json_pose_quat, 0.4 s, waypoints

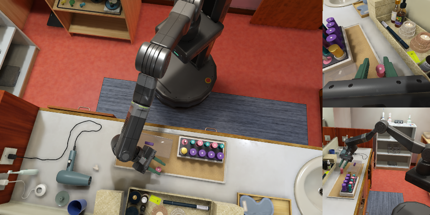R 633 436 84, -26 78 -57, 95 31 0, 35. Camera 621 437 1073, -18 -21 -96, -74 67 0
{"arm": {"position": [0.633, 0.436, 0.084], "rotation": [0.375, -0.520, -0.718, -0.272], "gripper": 0.035}}

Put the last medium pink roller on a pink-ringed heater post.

{"arm": {"position": [0.644, 0.436, 0.079], "rotation": [0.373, -0.526, -0.713, -0.275]}}
